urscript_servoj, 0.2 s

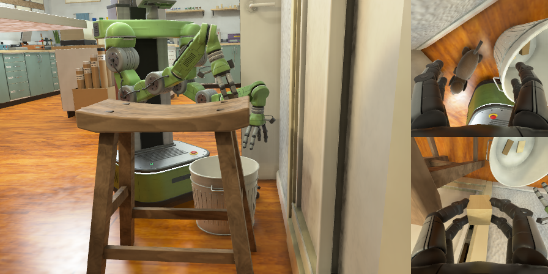R joints -20 16 83 34 122 146 1, 591 -5 596, 34 14 -93, -75 63 -18, 34, tips 18 -24 146, 18 26 146, -18 25 146, -18 -25 146. L joints 15 -28 82 52 124 143 -146, 431 293 331, -7 -2 -100, 28 -96 0, 126, tips 18 74 147, 18 -74 147, -18 -74 147, -18 74 147. Torso joints 163. Camera 1576 -891 778, -77 59 -24, 62 79 -4
servoj([-0.3556, 0.2744, 1.4531, 0.5980, 2.1325, 2.5487, 0.0113]) # right
rq_move(186) # right
set_thumb([0.018, -0.024, 0.146]) # right
set_index([0.018, 0.026, 0.146]) # right
set_middle([-0.018, 0.025, 0.146]) # right
set_ring([-0.018, -0.025, 0.146]) # right
servoj([0.2669, -0.4893, 1.4312, 0.9163, 2.1577, 2.5035, -2.5438]) # left
rq_move(0) # left
set_thumb([0.018, 0.074, 0.147]) # left
set_index([0.018, -0.074, 0.147]) # left
set_middle([-0.018, -0.074, 0.147]) # left
set_ring([-0.018, 0.074, 0.147]) # left
set_torso([0.163])

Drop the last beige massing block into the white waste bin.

servoj([-0.4281, 0.1465, 1.4445, 0.6673, 2.1811, 2.4459, 0.1268]) # right
rq_move(217) # right
set_thumb([0.018, -0.007, 0.139]) # right
set_index([0.018, 0.000, 0.137]) # right
set_middle([-0.018, 0.000, 0.136]) # right
set_ring([-0.018, 0.000, 0.137]) # right
servoj([0.2669, -0.4906, 1.4372, 0.9139, 2.1543, 2.5079, -2.5472]) # left
set_torso([0.161])
